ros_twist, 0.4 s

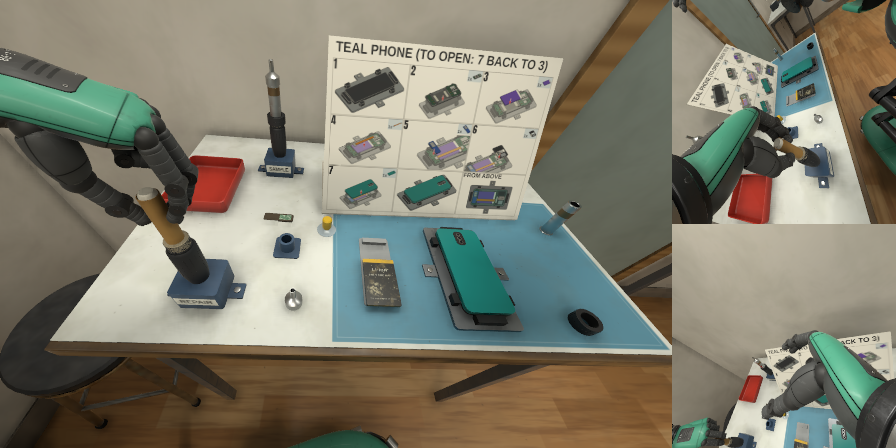R 476 -302 1223, 24 84 -49, 94 -33 -10, 96, tips 15 -9 124, 24 100 125, 6 103 125, -10 41 66, -21 39 61. L 428 87 964, 0 -6 -100, -10 99 -6, 12, tips 15 -33 124, 24 -61 125, 6 -58 126, -10 -43 56, -22 -42 51. Base. Head -16 30. Camera 218 -25 1145, 64 -24 -73, -26 -96 8

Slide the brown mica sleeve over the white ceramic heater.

right_twist: {linear: {x: -0.034, y: -0.138, z: -0.003}, angular: {x: -0.54, y: -0.24, z: 0.08}}
right_gripper: {position: 0.057}
right_thumb: {thumb_x: 0.000, thumb_y: 0.039, thumb_z: 0.001}
right_index: {index_x: 0.000, index_y: -0.040, index_z: 0.000}
right_middle: {middle_x: 0.000, middle_y: -0.038, middle_z: 0.000}
right_ring: {ring_x: 0.000, ring_y: 0.000, ring_z: 0.000}
right_little: {little_x: 0.000, little_y: 0.000, little_z: 0.000}
left_twist: {linear: {x: 0.000, y: 0.000, z: 0.006}, angular: {x: 0.00, y: 0.00, z: 0.00}}
left_gripper: {position: 0.018}
left_thumb: {thumb_x: 0.000, thumb_y: 0.019, thumb_z: 0.003}
left_index: {index_x: 0.001, index_y: -0.014, index_z: 0.002}
left_middle: {middle_x: 0.000, middle_y: -0.013, middle_z: 0.002}
left_ring: {ring_x: 0.000, ring_y: 0.000, ring_z: 0.000}
left_little: {little_x: 0.000, little_y: 0.000, little_z: 0.000}
cmd_vel: {linear: {x: 0.000, y: 0.000}, angular: {z: 0.000}}
head: {pan: 0.00, tilt: 0.00}
